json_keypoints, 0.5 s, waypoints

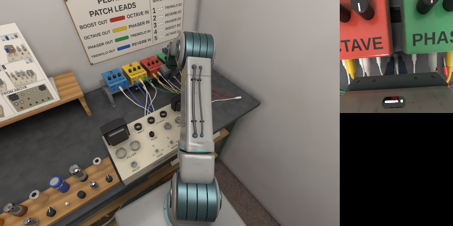R 685 -274 44, 29 2 -96, 7 -100 0, 11. Base. Head -30 50. Camera -10 112 665, 56 -32 -76, -50 -87 0
{"arm": {"points": [649.3, -277.1, 158.8, 683.6, -259.1, 44.2, 685.6, -289.6, 44.1]}, "base": [0.0, 0.0, 0.000], "head": [-0.522, 0.866]}

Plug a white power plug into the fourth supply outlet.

{"arm": {"points": [661.8, -276.7, 158.6, 697.3, -264.2, 44.2, 698.6, -284.3, 44.2]}, "base": [0.1, 0.0, 0.000]}
